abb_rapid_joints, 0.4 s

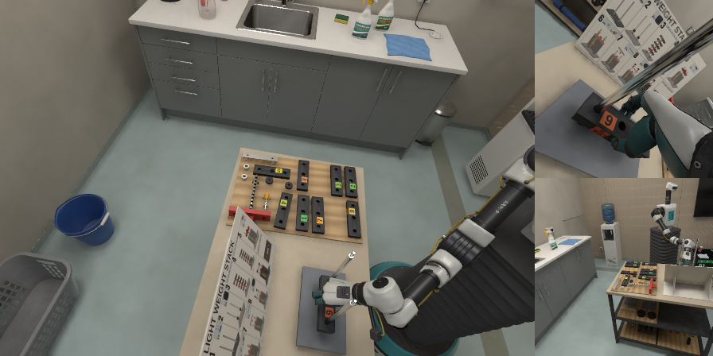R joints 35 -9 56 -40 -68 50, 615 -228 89, -3 -9 -100, 76 -65 4, 43, tips 16 17 124, 24 75 125, 7 75 125, -10 43 56, -22 42 51. Torso joints 410. Base. Camera 956 -175 1048, -36 -48 -80, -85 51 7
MoveAbsJ [35.4,-9.0,56.3,-40.1,-68.3,49.9], vmax, fine, tool0;
g_MoveTo 43.0;
Set_thumb [15.9,17.1,124.1];
Set_index [24.2,74.9,125.5];
Set_middle [6.8,75.2,125.3];
Set_ring [-10.3,43.1,55.9];
Set_little [-21.9,41.5,50.9];
Set_torso [409.8];
Set_base [0.0,0.0,0.0];

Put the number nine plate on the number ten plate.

MoveAbsJ [35.5,-8.9,55.7,-40.0,-67.9,50.2], vmax, fine, tool0;
g_MoveTo 28.2;
Set_thumb [18.0,44.4,117.2];
Set_index [22.2,59.7,121.9];
Set_middle [5.9,61.1,120.4];
Set_ring [-10.7,42.7,55.5];
Set_little [-21.3,41.0,51.7];
Set_base [0.1,0.1,0.0];
